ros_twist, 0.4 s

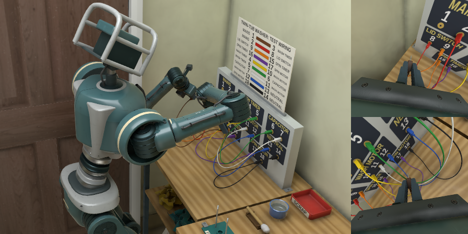R 513 -34 184, 47 -11 -88, -60 -77 -23, 11. L 540 272 190, 63 29 -72, 31 -94 -10, 11. Base. Camera -505 -1315 1149, 45 74 -49, 87 -49 5

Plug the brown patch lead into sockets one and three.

right_twist: {linear: {x: 0.113, y: 0.142, z: 0.077}, angular: {x: 0.11, y: -0.14, z: 0.69}}
right_gripper: {position: 0.000}
left_twist: {linear: {x: 0.094, y: -0.034, z: 0.073}, angular: {x: 0.01, y: 0.39, z: -0.50}}
left_gripper: {position: 0.000}
cmd_vel: {linear: {x: 0.000, y: 0.000}, angular: {z: 0.000}}
